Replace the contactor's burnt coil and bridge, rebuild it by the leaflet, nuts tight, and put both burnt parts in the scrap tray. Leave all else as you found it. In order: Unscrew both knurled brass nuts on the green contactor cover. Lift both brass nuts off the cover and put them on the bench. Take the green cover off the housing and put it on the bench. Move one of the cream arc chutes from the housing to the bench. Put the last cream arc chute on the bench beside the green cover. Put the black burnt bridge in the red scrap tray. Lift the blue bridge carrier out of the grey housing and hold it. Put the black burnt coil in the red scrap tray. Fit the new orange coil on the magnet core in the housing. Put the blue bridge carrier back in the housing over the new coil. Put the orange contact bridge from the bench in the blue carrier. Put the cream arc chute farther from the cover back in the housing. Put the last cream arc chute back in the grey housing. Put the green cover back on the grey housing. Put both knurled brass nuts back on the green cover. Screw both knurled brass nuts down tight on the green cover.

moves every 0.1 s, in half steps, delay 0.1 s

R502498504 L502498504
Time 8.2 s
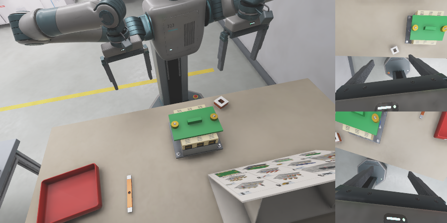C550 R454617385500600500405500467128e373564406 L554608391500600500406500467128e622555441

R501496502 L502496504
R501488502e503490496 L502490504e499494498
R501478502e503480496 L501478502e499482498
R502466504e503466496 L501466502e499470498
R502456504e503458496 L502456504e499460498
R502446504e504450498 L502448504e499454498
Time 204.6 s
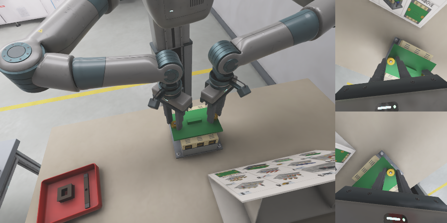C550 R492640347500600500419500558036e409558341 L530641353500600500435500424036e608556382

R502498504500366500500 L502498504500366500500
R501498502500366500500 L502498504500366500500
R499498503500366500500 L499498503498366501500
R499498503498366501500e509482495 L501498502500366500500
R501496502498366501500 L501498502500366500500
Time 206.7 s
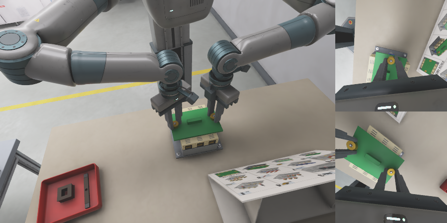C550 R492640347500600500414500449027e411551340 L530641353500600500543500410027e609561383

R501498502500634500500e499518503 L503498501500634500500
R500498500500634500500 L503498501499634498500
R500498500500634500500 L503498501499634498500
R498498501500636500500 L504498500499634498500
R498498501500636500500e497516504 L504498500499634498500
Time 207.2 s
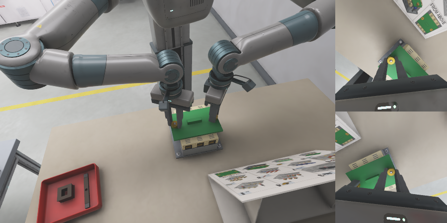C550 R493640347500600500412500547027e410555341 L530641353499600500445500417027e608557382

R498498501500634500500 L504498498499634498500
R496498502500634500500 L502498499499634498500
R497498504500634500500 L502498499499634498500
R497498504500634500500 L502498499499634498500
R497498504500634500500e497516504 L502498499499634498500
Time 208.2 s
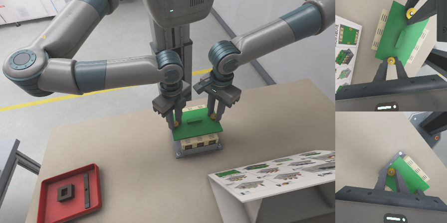C550 R493641347500600499573500568027e408563343 L530641353500600501439500579027e607550381

hold
R499498503500500500500 L499498503500500500500
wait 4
R501498502500500500500 L501498502
hold
hold
hold
R499498503500500500510 L499498503500500500510
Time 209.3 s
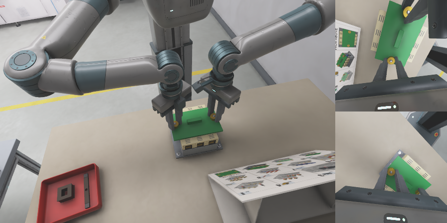C550 R493641347500600499576500565027e409564343 L530641353500600501441500581027e607550381

R499498503500500500509
hold
R502498504
R503498505500486500500e504488495 L504498503498488501500
R501498506501450502500 L503498501498450501500
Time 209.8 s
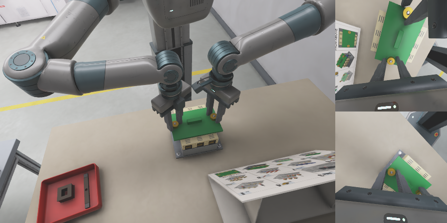C550 R492641347500600499576500565036e408564343 L530641353500600501441499581037e607550381

R498496505501414502500 L500498500498414501500
R498498505501388502500e503478494 L500498500500386500500
R499498503500374500500 L499500503500374500500
R501498502500368500500 L499500503500368500500
R501496502500366500500e506478494 L502498504500368500500
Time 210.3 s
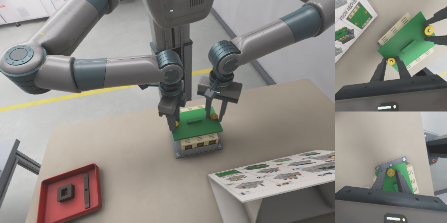C550 R492641347500600500523500597036e409559342 L530641353500600500405500531037e608553381

R502498504500366500500 L502498504500366500500
R502498504500366500500 L502498504500366500500
R500498504500366500500e504478495 L501498502500366500500
R501498502500366500500 L501498502500366500500
R501498502500366500500 L501498502498366501500
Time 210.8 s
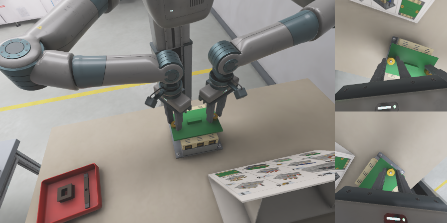C550 R492641347500600500428500569036e410555341 L530641353500600500424500435037e608557382

R502498504501366502500 L502498504498366501500
R502496504501366502500e511480494 L502498504500366500500e499518503
R502498504500366500500 L502500504500366500500
R501498502500366500500 L501498502500366500500
R501498502500366500500e509480495 L499498503500366500500
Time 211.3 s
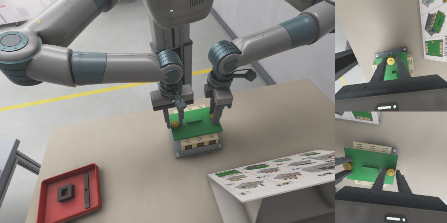C550 R492640347500600500403500474036e411550340 L530641353500600500517500401037e609561383

R501498502498366501500 L501498502500366500500
R501496502498370501500e514464493 L502498504500370500500
R502498504500406500500 L502500504499406498500
hold
hold
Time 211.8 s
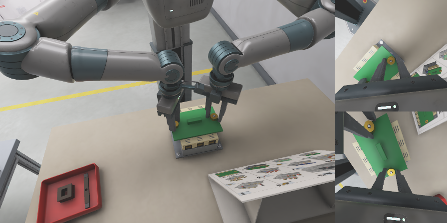C550 R493640347500600500467500406036e413545339 L530641353500600500591500458037e609566384

R499498503500498500480 L501498502498498501480
hold
hold
L502498504500500500500
R500498504500504500500 L502498504500504500500
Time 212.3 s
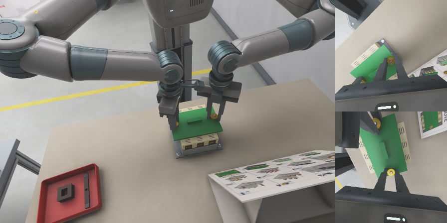C550 R492641347500600500473500404027e413544339 L530641353500600500593500464027e609567384

R500498504500542500500 L502498504500540500500
R500498504500586500500e498508501 L502498504500586500500
R500498504500618500500 L502498504500618500500
R500498504500630500500 L502498504500632500500
R499498503500634500500 L502498504500634500500
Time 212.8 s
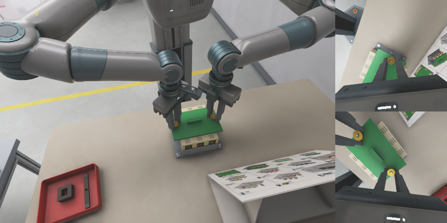C550 R492641347500600500429500429027e413546339 L530641353500600500564500423027e609564384

R499498503500636500500e495518503 L504498503500636500500
R499498503500636500500 L503498501500636500500
R499498503500636500500 L503498501500636500500
R499498503500636500500 L503498501499636498500
R499498503500636500500e499518503 L503498501499636498500
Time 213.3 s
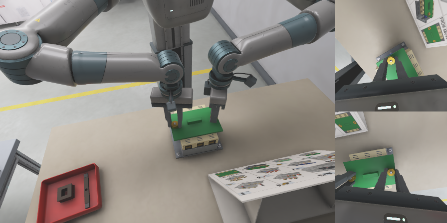C550 R493641347500600500403500524027e411550340 L530641353499600500467500406027e609560383

R499498503500636500500 L503498501499634498500
R499498503500636500500 L502498499499634498500
R499498503500636500500 L502498499499636498500
R499498503500636500500e497520504 L502498499499636498500
R497498504500636500500 L502498499499636498500
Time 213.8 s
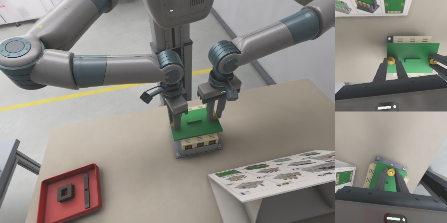C550 R493641347500600500471500596027e410555340 L530641354499600500402500480027e608555382

R497498504500636500500 L502498499499636498500
R497498504500634500500e496520505 L501498497499636498500
R498498505500630500500 L499498498497630499500
R498498505500594500500 L499498498497594499500
R498498505500550500500 L499498498498550501500
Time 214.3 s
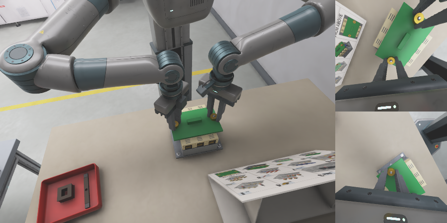C550 R493641347500600500565500576027e409559341 L530641354500600501430500572027e607552381

hold
hold
hold
R501498502500500500500 L501498502500500500500
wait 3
R499498503500500500510 L499498503500500500510
R499498503500500500509
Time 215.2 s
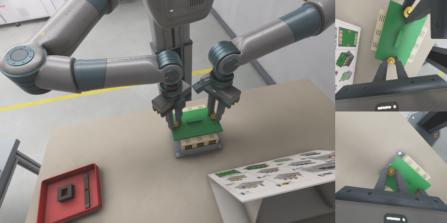C550 R493641347500600500575500566027e409560342 L530641353500600501440499580027e607551381

hold
hold
R502498504500498500500 L502498504500498500500
R502498504500468500500 L501498502498468501500
R500498504500424500500 L500498500498424501500
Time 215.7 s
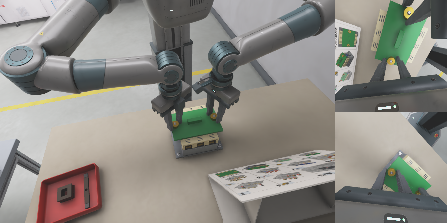C550 R492641347500600500575500567036e409560342 L530641353500600501440499580037e607551381

R500498504500388500500 L500498500498388501500
R500496504500372500500e506478494 L501498502500372500500
R502498504500366500500 L501498502500368500500
R502498504500366500500 L501498502500366500500
R501498502500366500500e506478494 L501500502500366500500
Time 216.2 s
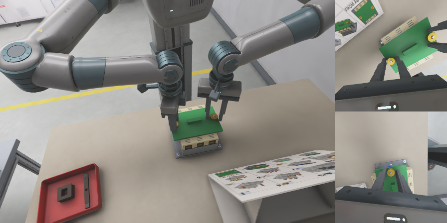C550 R492641347500600500506500600036e409557341 L530641353500600500401500515037e608554381

R501498502500366500500 L502500504500366500500
R501496502500366500500 L502498504500366500500
R500498504500366500500 L502498504500366500500
R502498504500366500500e511480494 L501498502500366500500
R502498504498366501500 L501498502499366498500
